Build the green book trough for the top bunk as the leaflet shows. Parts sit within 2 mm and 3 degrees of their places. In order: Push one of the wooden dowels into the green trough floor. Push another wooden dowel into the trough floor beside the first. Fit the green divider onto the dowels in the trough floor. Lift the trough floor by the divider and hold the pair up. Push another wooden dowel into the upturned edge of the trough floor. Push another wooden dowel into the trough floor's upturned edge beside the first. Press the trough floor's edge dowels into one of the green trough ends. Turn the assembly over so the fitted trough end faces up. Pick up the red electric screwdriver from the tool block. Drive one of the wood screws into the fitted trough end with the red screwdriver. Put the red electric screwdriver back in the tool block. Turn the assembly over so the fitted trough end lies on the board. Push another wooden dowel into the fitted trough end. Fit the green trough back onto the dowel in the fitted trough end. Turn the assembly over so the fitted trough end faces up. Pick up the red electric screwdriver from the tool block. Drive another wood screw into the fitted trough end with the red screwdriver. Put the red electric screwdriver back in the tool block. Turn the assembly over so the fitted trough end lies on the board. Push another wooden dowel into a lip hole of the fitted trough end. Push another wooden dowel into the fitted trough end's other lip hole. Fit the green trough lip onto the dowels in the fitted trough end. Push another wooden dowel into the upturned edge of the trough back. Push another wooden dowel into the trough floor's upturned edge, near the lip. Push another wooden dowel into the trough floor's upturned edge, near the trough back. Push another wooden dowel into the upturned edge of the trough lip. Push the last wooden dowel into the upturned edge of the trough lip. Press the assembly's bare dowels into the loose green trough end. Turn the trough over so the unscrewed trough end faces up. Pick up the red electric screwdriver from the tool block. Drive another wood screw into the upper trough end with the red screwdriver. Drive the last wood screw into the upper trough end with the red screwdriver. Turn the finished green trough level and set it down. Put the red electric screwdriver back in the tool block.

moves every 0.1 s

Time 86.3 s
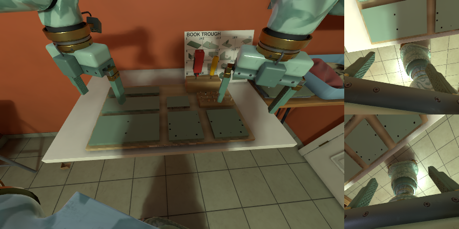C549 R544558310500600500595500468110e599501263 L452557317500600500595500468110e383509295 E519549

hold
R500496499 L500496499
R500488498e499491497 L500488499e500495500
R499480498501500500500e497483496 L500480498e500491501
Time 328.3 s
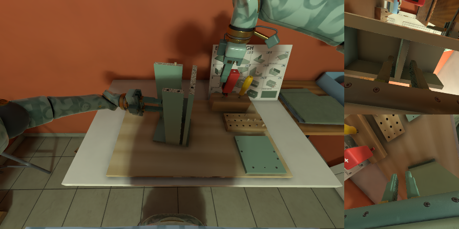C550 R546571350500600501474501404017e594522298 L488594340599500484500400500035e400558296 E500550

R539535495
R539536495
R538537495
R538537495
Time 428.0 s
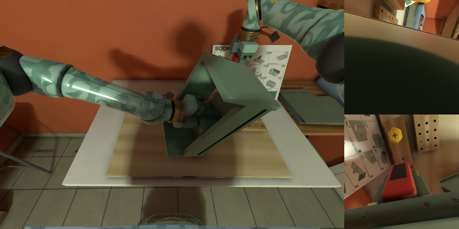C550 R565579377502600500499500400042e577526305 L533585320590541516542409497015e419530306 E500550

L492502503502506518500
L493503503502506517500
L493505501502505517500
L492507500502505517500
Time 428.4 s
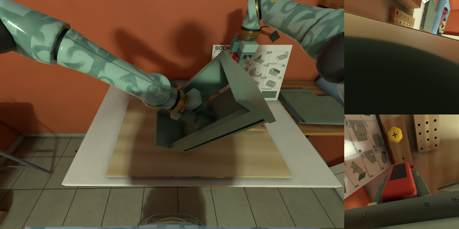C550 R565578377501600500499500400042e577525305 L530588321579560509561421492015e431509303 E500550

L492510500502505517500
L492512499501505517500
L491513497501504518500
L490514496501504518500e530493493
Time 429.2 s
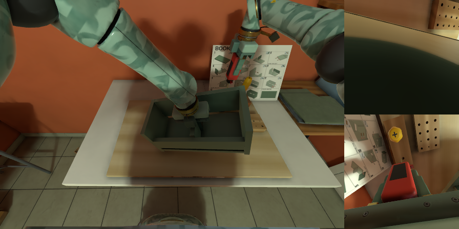C550 R565578377501600500499500400042e576526305 L522606320534594503592467479015e458501296 E500550

L487525492500504517500e523517501
L487525491500504517500e519517501
L487526491500504517500e517521502
L489524492499503515500e513524504
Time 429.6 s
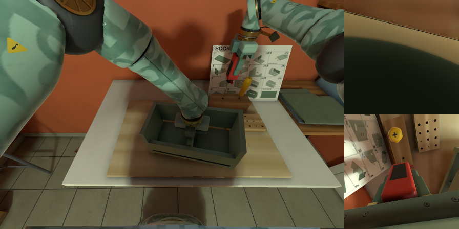C550 R565578377501600500499500400042e576525305 L516618317508600501596492474015e468509297 E500550

L493518494499502509500
L497509497
L499502498
hold
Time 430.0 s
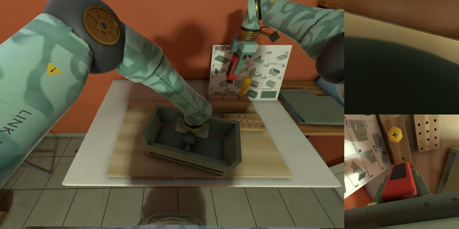C550 R565578377501600500499500400042e576526305 L514625316499600500596500472015e470516298 E500550

hold
hold
hold
R499497498
R499496497
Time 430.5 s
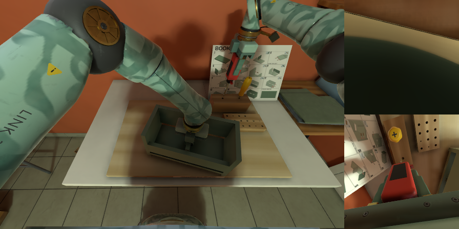C550 R565578377501600500499500400042e576525305 L514625316499600499596500472015e470516298 E500550

hold
hold
hold
R498501497
R497504495 L500501499500500499521
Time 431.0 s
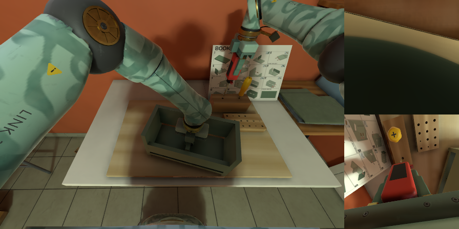C550 R565579376501600500499500400042e578525305 L514625316499600499596500472015e470516298 E500550

R498507495
R499511498
R500518500
R500523500
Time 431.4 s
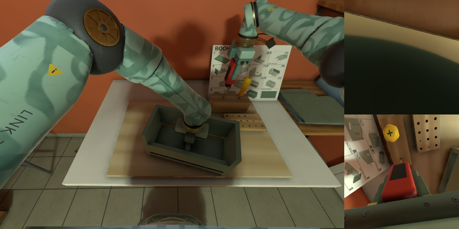C550 R564583375502600500499500400042e580528305 L515626316500600499596500472036e470516298 E500550

R500524499
R500524499 L500495499e495497501
R500519499 L500476499e484488503
R499513499500500500518 L499456499e474480504
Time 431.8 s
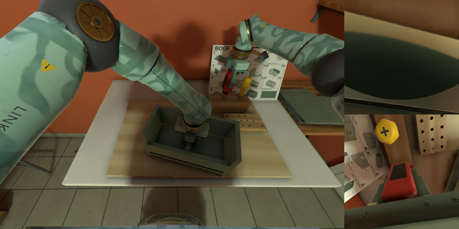C550 R565595375501600500499500400042e580534305 L515622316500600499596499472036e467514299 E500550

R499505499 L499444499e468478504
L498443499e468483504
L494445500e466483502
L487448500e469480498
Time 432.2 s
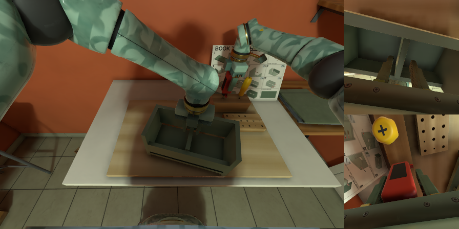C550 R565597375501600500499500400060e580535305 L514599316501600500596499472036e454505300 E500550

L473457500
R499496499 L461467500
R499479499 L463477500
R500460499 L473484499
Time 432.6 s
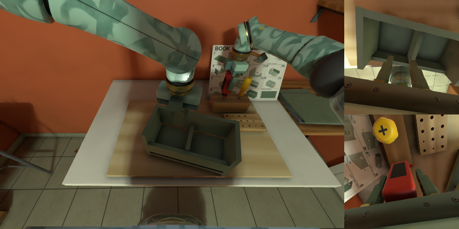C550 R564593375502600500499500400060e580533305 L501584316501600500596499472036e438497298 E500550

R501451499 L486492499
R501453496 L495497499
R500468481e523484491
R500484465e545492482
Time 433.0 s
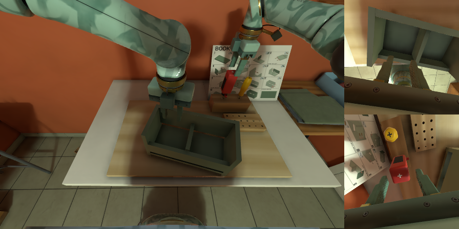C550 R565576374501600500499500400060e584523303 L497582316501600500596499472036e435495297 E500550

R502492457e549493476
R501493456e540495478
R500495464e528497483
R499496476
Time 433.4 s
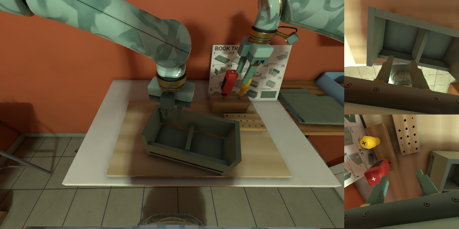C550 R564572357502600501499501400060e601521294 L497582316500600500596499472036e434495297 E500550

R500498487
hold
R500500499
hold
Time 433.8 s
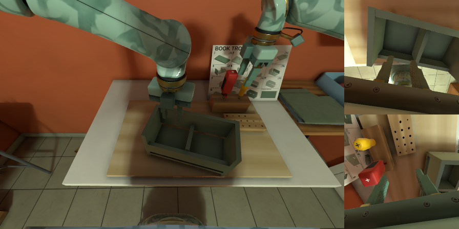C550 R565572353501600500499500400060e603521292 L497582316500600499596499473036e435495297 E500550

hold
hold
R500500500
R500500501
hold
